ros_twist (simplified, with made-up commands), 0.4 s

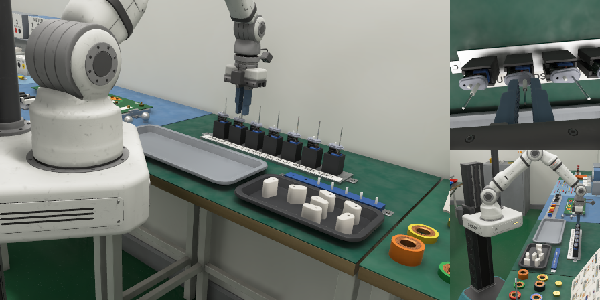R 481 409 906, -1 -1 -100, 58 -81 0, 13. Base. Camera 97 -739 1212, 27 90 -33, 96 -26 7

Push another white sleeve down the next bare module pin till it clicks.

twist: {linear: {x: 0.001, y: -0.007, z: 0.096}, angular: {x: 0.00, y: 0.00, z: 0.00}}
gripper: {position: 0.013}
cmd_vel: {linear: {x: 0.000, y: 0.000}, angular: {z: 0.000}}
